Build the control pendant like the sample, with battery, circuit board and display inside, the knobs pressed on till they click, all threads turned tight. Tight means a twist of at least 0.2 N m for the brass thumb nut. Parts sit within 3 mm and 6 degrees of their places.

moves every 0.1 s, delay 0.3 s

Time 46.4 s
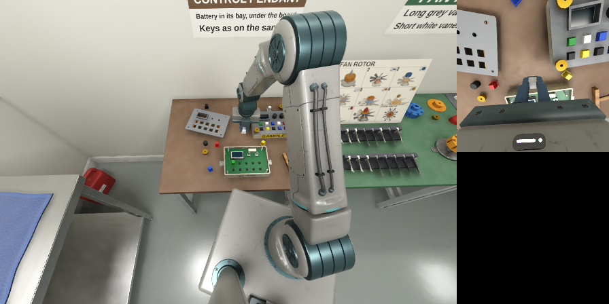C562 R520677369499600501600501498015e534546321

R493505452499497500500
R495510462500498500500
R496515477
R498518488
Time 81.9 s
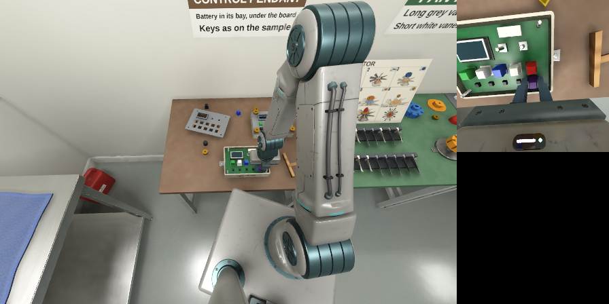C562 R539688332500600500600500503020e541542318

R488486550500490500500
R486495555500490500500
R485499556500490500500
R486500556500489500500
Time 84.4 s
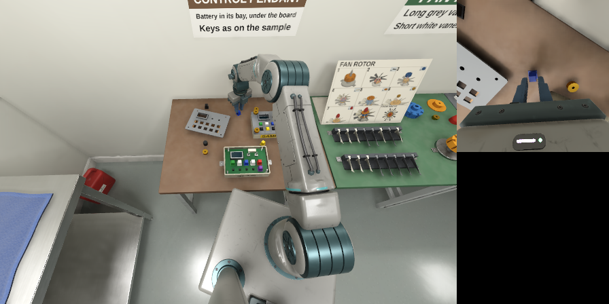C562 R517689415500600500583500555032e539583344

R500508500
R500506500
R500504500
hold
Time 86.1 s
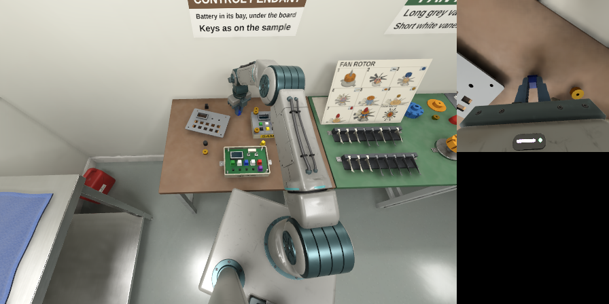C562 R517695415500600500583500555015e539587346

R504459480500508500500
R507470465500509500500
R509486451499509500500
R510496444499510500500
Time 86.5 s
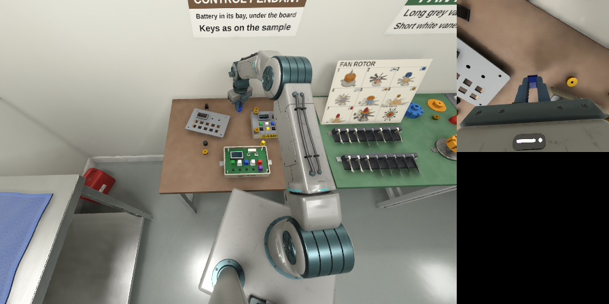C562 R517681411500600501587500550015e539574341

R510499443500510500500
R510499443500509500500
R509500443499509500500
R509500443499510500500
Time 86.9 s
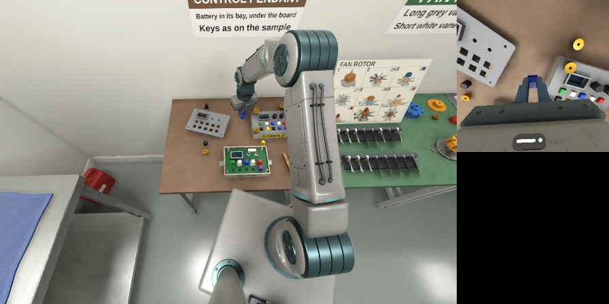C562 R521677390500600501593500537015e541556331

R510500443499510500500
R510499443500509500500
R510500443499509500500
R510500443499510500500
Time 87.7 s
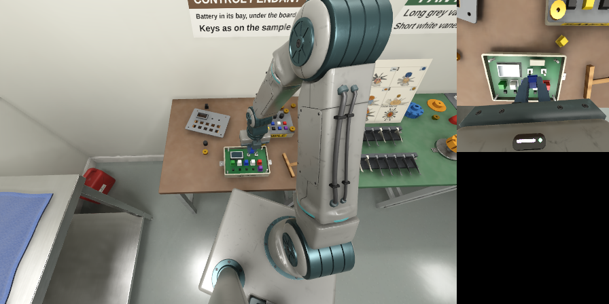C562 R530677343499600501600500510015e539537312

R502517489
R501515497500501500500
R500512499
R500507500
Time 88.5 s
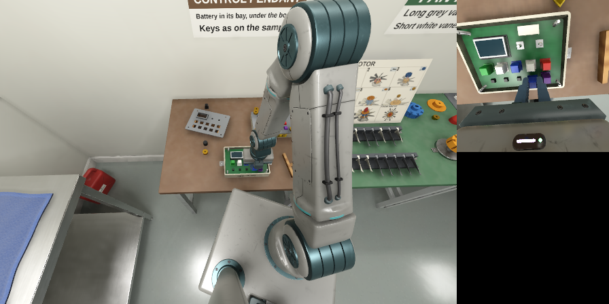C562 R531686332499600500600501503015e536541317

R500501500
R500503500
R500505500
R500506499
R500506499
R500505500
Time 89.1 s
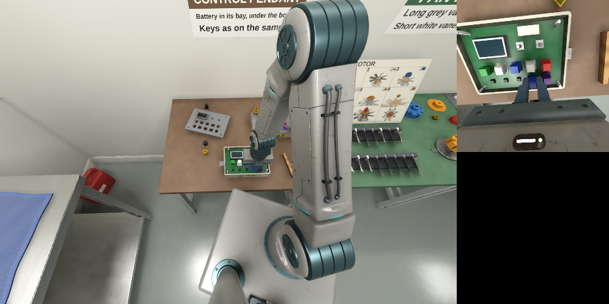C562 R531688332499600500600501503015e536542318

hold
hold
hold
R500500500500500500510
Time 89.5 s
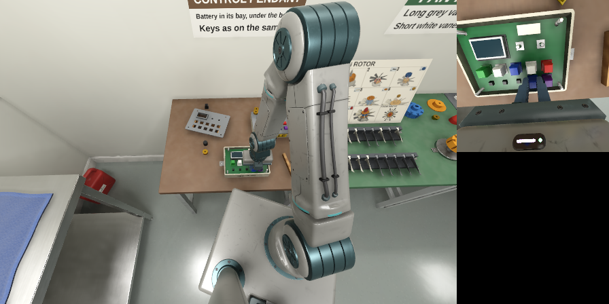C562 R531689332499600500600500503015e535544319

R500500500500500500505
hold
hold
hold
hold
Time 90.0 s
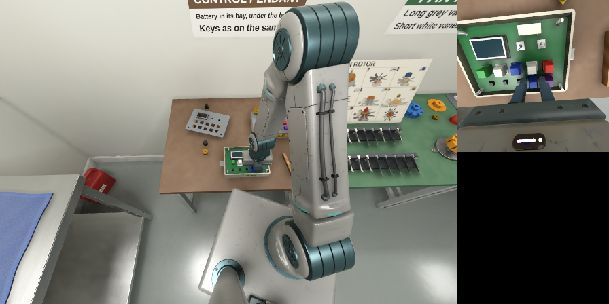C562 R531689332499600500600501503020e535544319

R500489500
R501478502
R502468510
R502465520
R503470527
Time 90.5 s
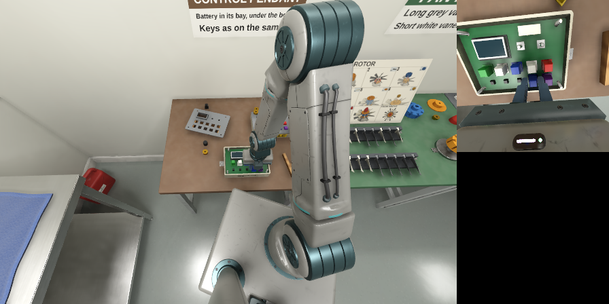C562 R531685332500600500600500503020e537540315

R504478529
R504485528
R503489525
R501494514
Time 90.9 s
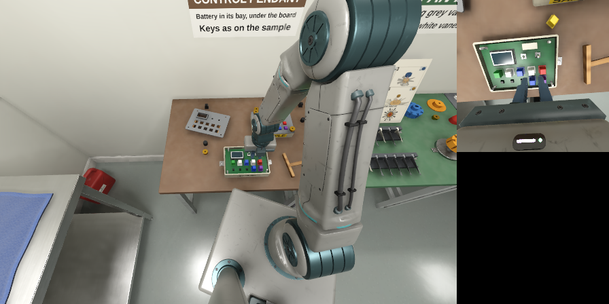C562 R533673342500600500600500503020e542534308

R500498505
hold
hold
B500500501
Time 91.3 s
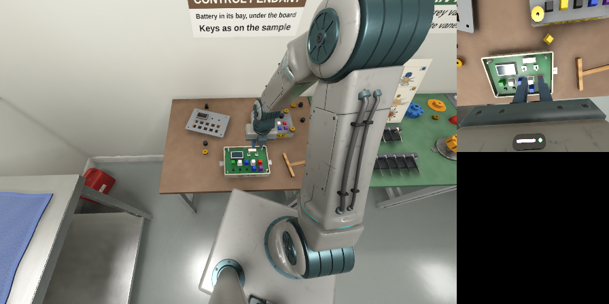C562 R533670349499600500600501503020e543534308

B501500508
B502500521
B503500539
R499500500 B504500553
R499500500500499500500 B504500564
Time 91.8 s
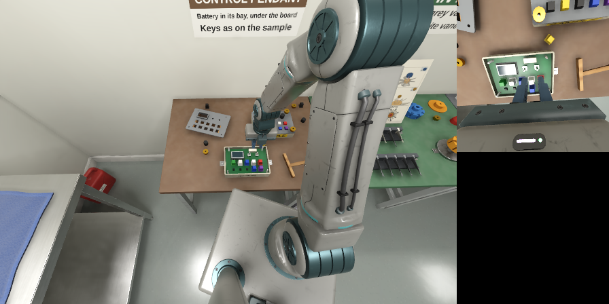C562 R533670349499600500600501503020e543534308

R499500500 B505500571
B506500575
B506500575
B505500572
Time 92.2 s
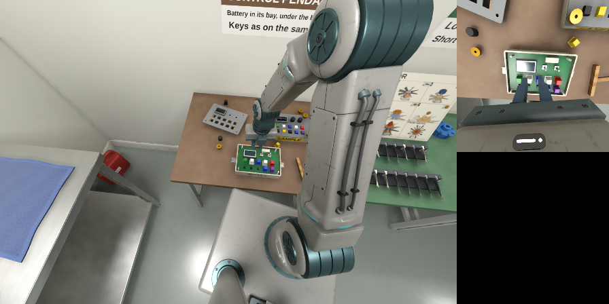C562 R533670349499600500600501504020e543534308

B505500565
B504500555
R501500500 B504500542
B502500527
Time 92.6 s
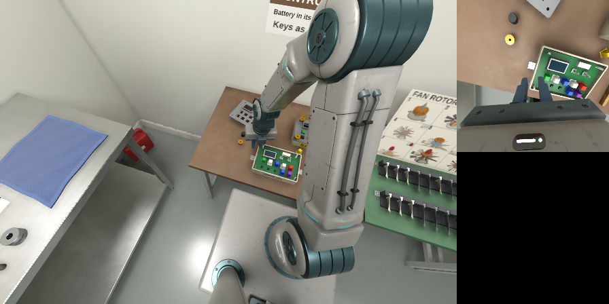C562 R533670349499600500600501504020e543534308

R501500500
R502500500
hold
hold
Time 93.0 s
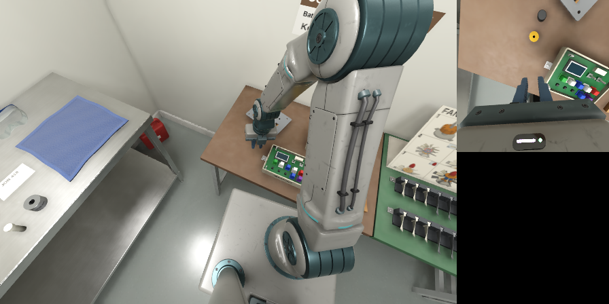C562 R533670348500600500600500504020e543534308

hold
hold
hold
R505501512500502500512
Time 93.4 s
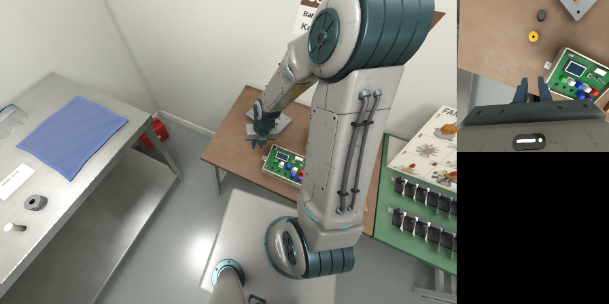C562 R533670349499600500600501504020e543534308

R510502525500504500500
R515504538500506500500
R518504546500507500500
R520505550500507500500
R521505552500508500500
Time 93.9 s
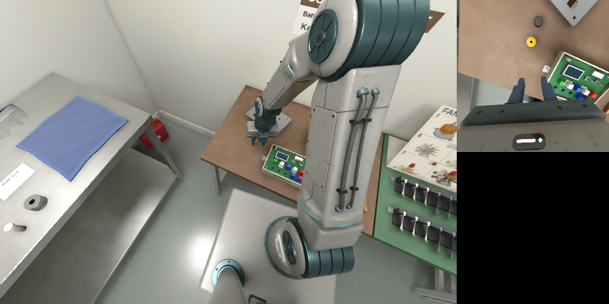C562 R536670355499600500600501500032e545537313

R521505552500508500500
R520505552501508500500
R521505551501508500500
R521505551500508500500
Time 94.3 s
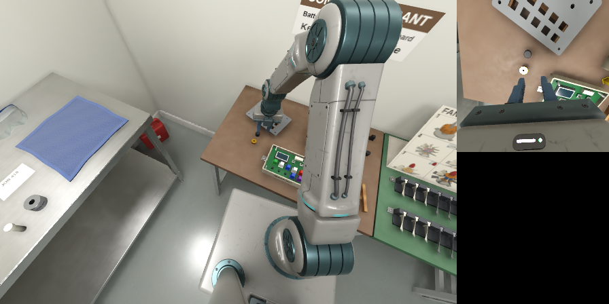C562 R544672377499600500599501489032e549546323

R520505552500508499500
R520505552501508499500
R520504552501508500500
R521505551501508500500
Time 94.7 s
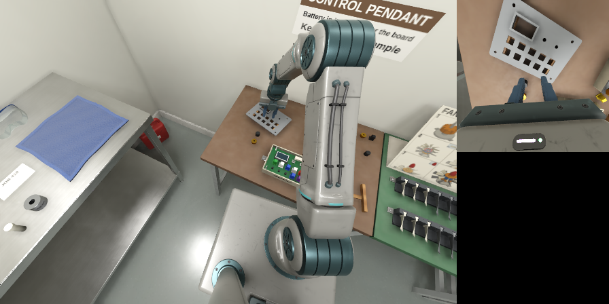C562 R553674398499600500597501478032e553559334

R520509550501508500500
R517513547501507500500
R513518535501505500500
R509523522501503500500
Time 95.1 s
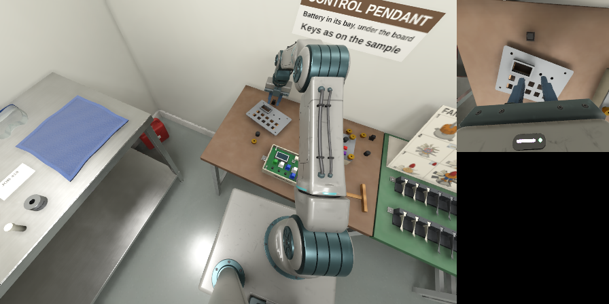C562 R561676420500600500594500466032e556579344

R505523512501502500500
R502520505
R500512502
R500504500
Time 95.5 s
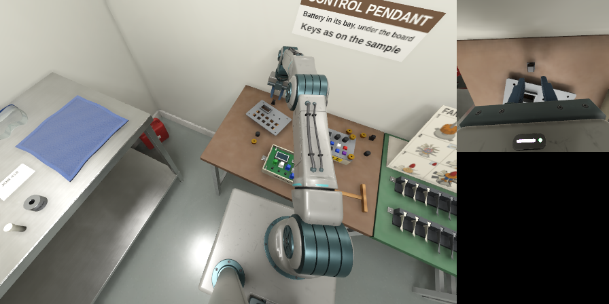C562 R567684432499600500592501460032e559602349

hold
R500500500
hold
hold
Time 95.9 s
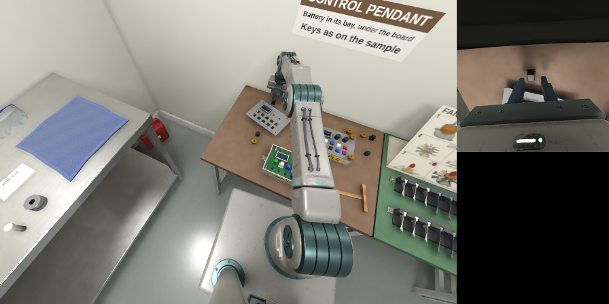C562 R567689433499600500591501459032e559604349

R500505501500501500500
R500512503500503500500
R500515504
R499511503
R500506501
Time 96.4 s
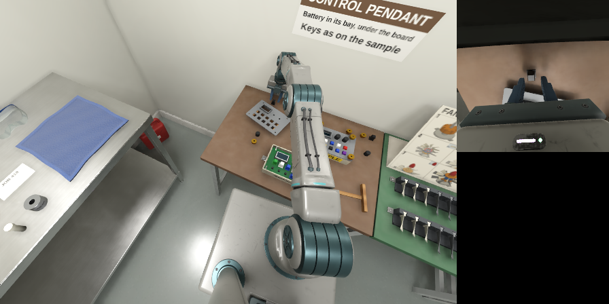C562 R567690433499600500591501458032e559608349

hold
hold
hold
R500500500500501500480
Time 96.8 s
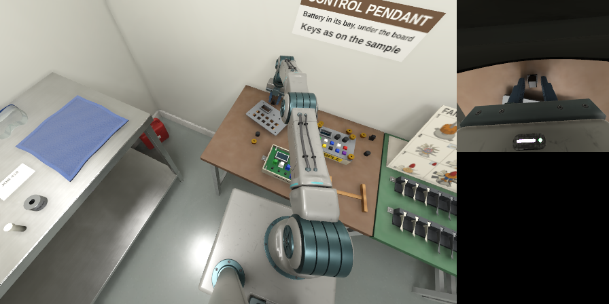C562 R567694434499600500590501457032e559614349

hold
hold
hold
hold
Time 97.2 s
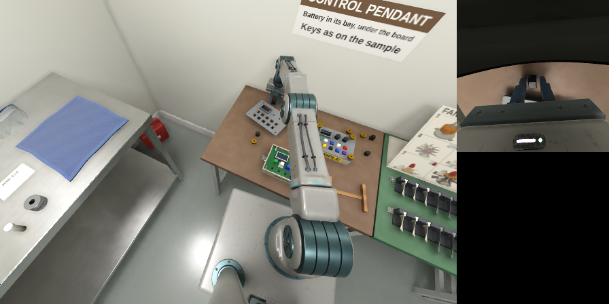C562 R567694434499600500590501456015e559614349

R500500500500500500496
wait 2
R500487500
R500473499
R499460492
R499459481
R500469467
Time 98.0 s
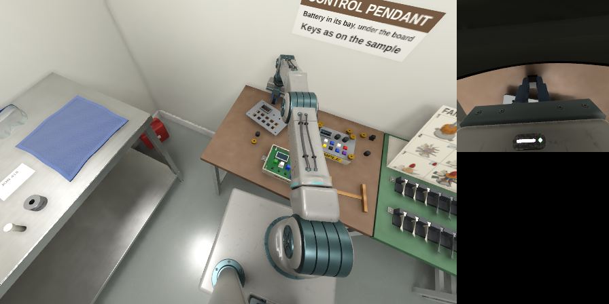C562 R567689434499600501590501456015e559609349

R500485456
R500496448
R500499444
R500500441
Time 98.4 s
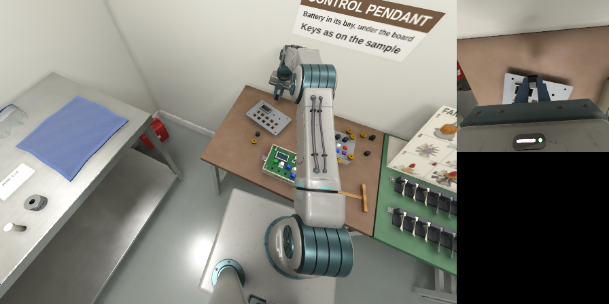C562 R566677423499600501590501456015e558579344

R500500441
R500501442
R500501442
R499500442
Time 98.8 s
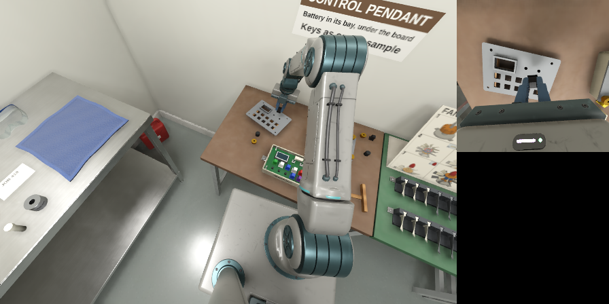C562 R566677399500600501590501456015e558559334

R499500442
R500500443
R500500443
R500500443
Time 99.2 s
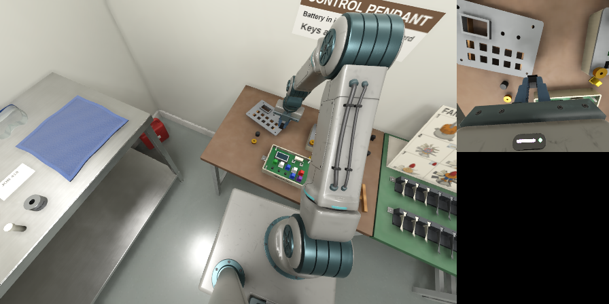C562 R566677375500600501590501456015e558547324

R500500443
R500500443
R500500443
R500504450
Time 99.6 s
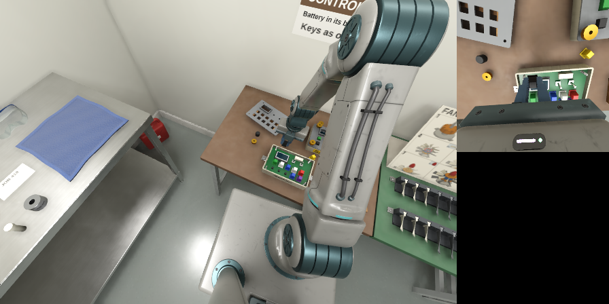C562 R566677351500600501590501456015e560539315

R500509461500501500500
R500514475
R500517487
R500517495
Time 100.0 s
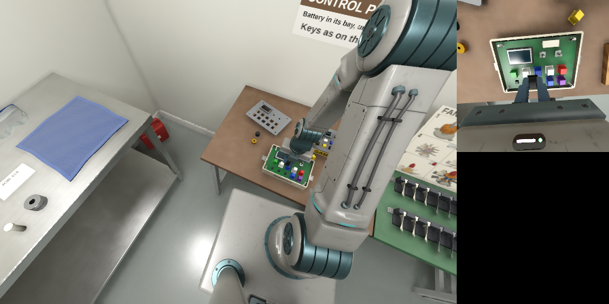C562 R566679331500600501590501456015e562535310

R500513498
R500508500
R500503500
hold
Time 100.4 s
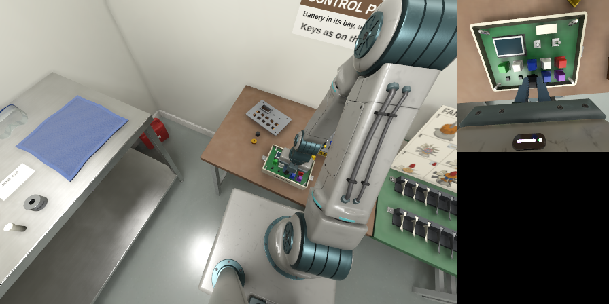C562 R566686327500600501590500455015e564540315

hold
R500500500
R500501500
R501503500
R501504500
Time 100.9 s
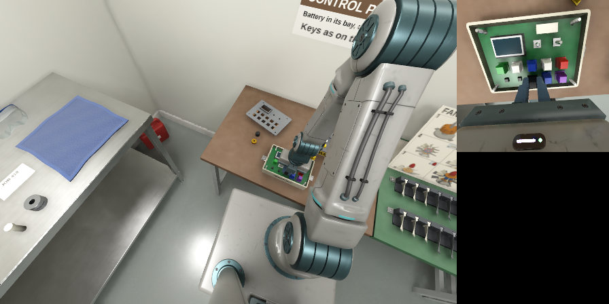C562 R566686327500600501590501455015e565541316

R500505500
R500506500
R500506500
hold
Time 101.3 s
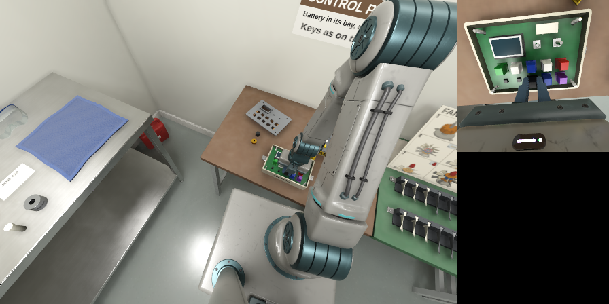C562 R567688327500600501590501455015e565542317

R500500500
hold
hold
hold
hold
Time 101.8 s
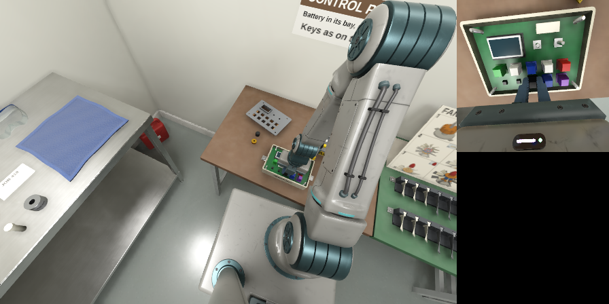C562 R567689327500600501590500455015e565543319

hold
R500500500500500500510
R500500500500500500505
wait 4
R501488500
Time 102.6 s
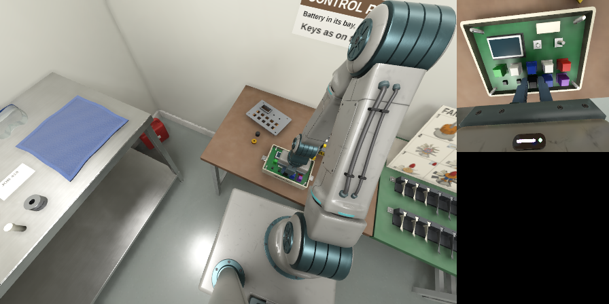C562 R567689327500600501590500455020e565543319

R503477502500502500500
R511472506500509500500
R520475512500516500500
R529484518500519500500
R533493520500519500500
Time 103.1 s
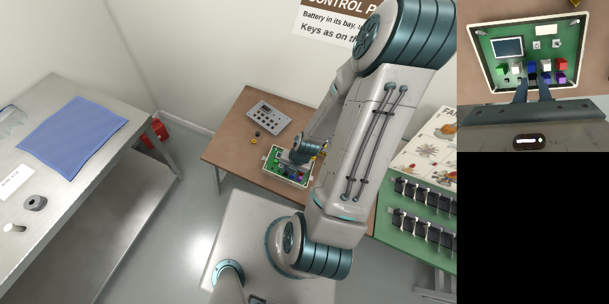C562 R567683327500600501588501453020e565537312

R536498521500519500500
R536499521500519500500
R535500520500518500500
R535501521500519500500
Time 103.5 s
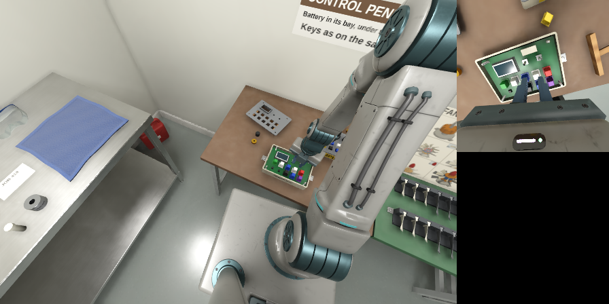C562 R580677335500600501573501432020e569536309

R534505521500519500500
R532510519500518499500
R522518513500513499500
R511523507500507500500
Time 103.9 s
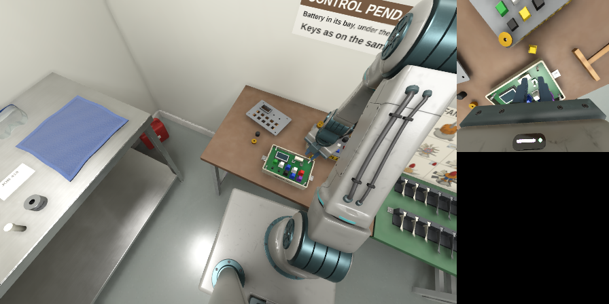C562 R595677344500600501551501414020e575540313

R504523502500503500500
R501518500
R500510500
hold
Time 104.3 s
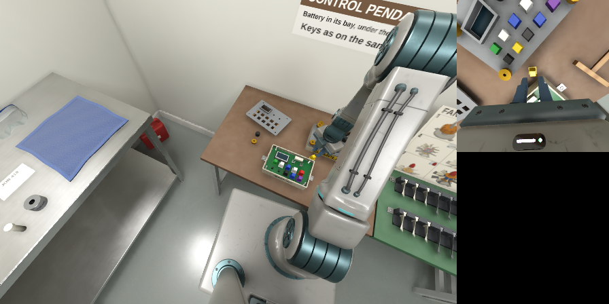C562 R603685348500600500536500407020e579548319

hold
hold
R500507499500499500512
R500514499
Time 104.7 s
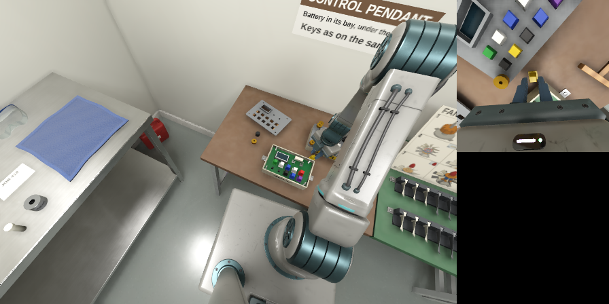C562 R603689349500600501536500407020e580550321

R501515500
R500511500
R500506499
R500502500
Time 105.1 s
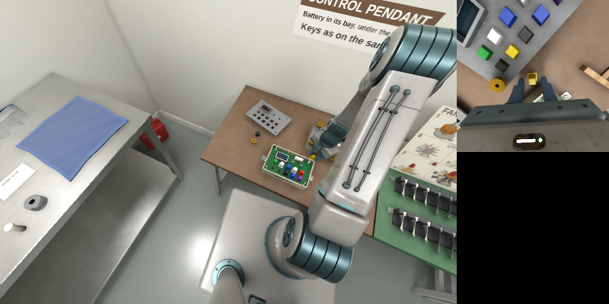C562 R603693348500600500537500407032e582553322

hold
hold
R500500500501500500480
hold
hold
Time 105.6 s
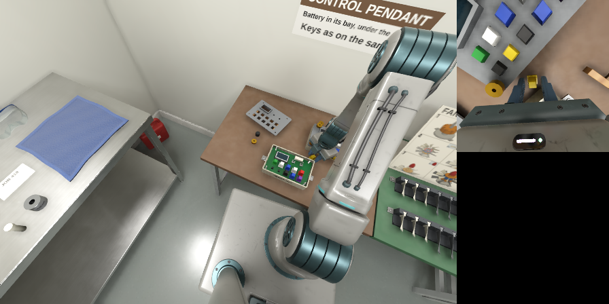C562 R603695348500600501537500407032e583554323

hold
hold
R500500500499500500496
hold
R500500500
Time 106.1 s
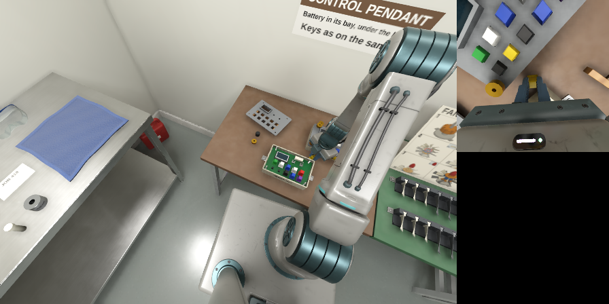C562 R603695348500600501537501407015e583554323

hold
R500497500
R500486500501499500500
R499473499500496500500
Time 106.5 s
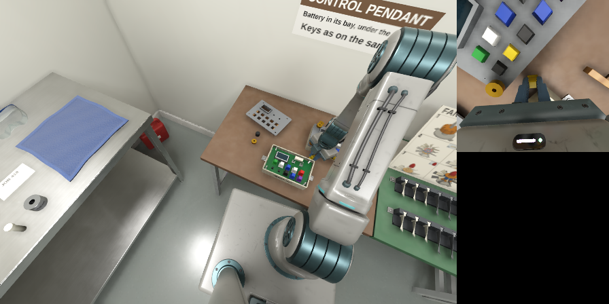C562 R603695348500600500537500407015e583554323

R493463496500490500500
R483461493500484500500
R468471487500481500500
R457486482499480500500
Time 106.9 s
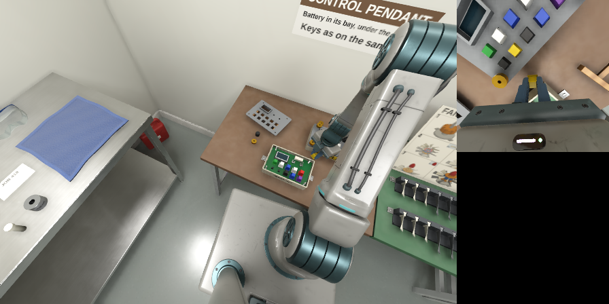C562 R602685348500600501543501410015e579547318

R452496480499480500500
R451499479500480500500
R451500479500480501500
R452501480500480501500
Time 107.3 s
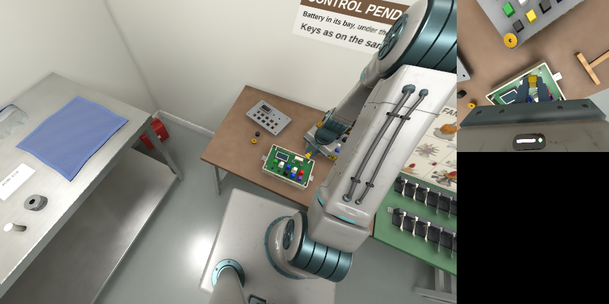C562 R586677341501600501567500426015e570537311

R457505482500482500500
R465510485500485500500
R478515490499490500500
R489518495499495501500
